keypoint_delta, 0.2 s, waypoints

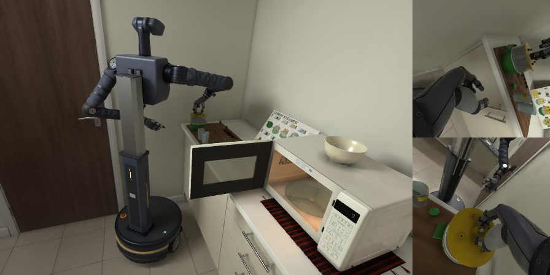R -25 552 1688, 1 100 -2, -94 0 -33, 20, tips 15 29 124, 24 64 125, 6 64 125, -10 43 56, -22 42 51. L -301 640 1564, 91 18 -37, -22 -53 -82, 10, tips 15 -30 124, 15 -64 125, 6 -44 74, -10 -40 66, -22 -39 59. Base. Camera 701, 3 41 91, 100 -6 0

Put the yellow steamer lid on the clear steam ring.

R500500500513501505486501496t500491500i500509500m500511500r500499502l501499501 L500500500501502503499497496t500501501i500500500m500500501r500500499l500501500 B500500500
